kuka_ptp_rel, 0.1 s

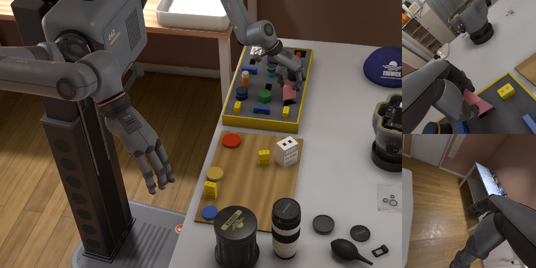R joints 63 138 -55 109 -73 65 -152, 420 -477 600, -1 0 -100, 87 -50 -1, 96, tips 17 -13 122, 29 106 123, 6 107 125, -18 107 121. L joints 38 86 -91 100 0 -20 105, 499 410 133, -1 -1 -100, -99 -10 1, 27, tips 16 -23 123, 25 -65 125, 6 -67 124, -13 -42 57. Torso joints 758. Base. Camera 895 -1243 1517, -30 66 -69, 93 35 -7

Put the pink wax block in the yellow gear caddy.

L: PTP_REL {A1 -0.56, A2 -0.60, A3 0.34, A4 -0.91, A5 -0.49, A6 0.10, A7 0.27}
L: GRIP(11.9)
